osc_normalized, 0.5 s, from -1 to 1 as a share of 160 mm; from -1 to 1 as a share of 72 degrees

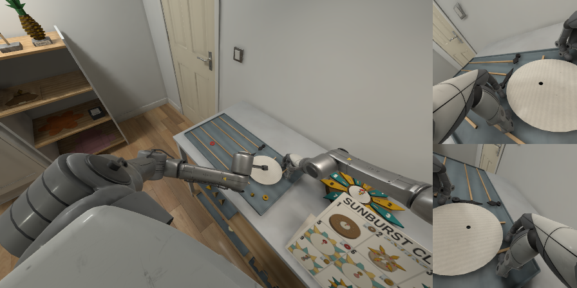R 666 17 863, -7 12 -99, 86 52 0, 17, tips 16 27 122, 18 74 124, 7 47 80, -11 44 72. L 568 181 863, 7 -12 -99, -86 -52 0, 17, tips 16 -27 123, 18 -74 124, 7 -47 80, -11 -43 72. Base. Head 35 48. Camera 121 46 1549, 54 38 -75, 57 -82 0

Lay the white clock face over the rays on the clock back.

[-0.015, 0.026, -0.031, 0.000, 0.000, 0.000, 0.67, 0.000, 0.000, 0.000, 0.000, 0.000, 0.000, 0.000, 0.000, 0.000, 0.000, 0.000, 0.000, 0.013, -0.024, -0.035, 0.000, 0.000, 0.000, 0.67, 0.000, -0.006, -0.001, 0.000, 0.000, 0.000, 0.000, 0.000, 0.000, 0.000, 0.000, 0.000, 0.000, 0.000, 0.000, 0.000, 0.000]
